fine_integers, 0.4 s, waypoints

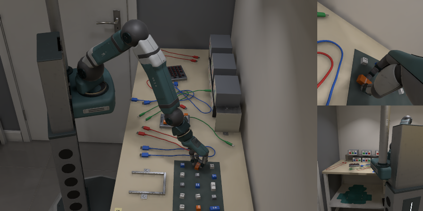R 426 -399 18, -3 -4 -100, 71 -70 1, 4, tips 15 33 124, 16 60 126, 6 44 68. Base. Camera -10 -1475 1184, 19 78 -60, 97 -24 0
42624,-39898,1758,28724,12017,-754,388,1476,3321,12445,1589,6036,12569,623,4382,6802,0,0,0

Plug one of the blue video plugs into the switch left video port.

42433,-39995,1622,30959,6213,3659,0,1567,3844,12331,1650,5545,12439,614,4370,6865,-3,0,0
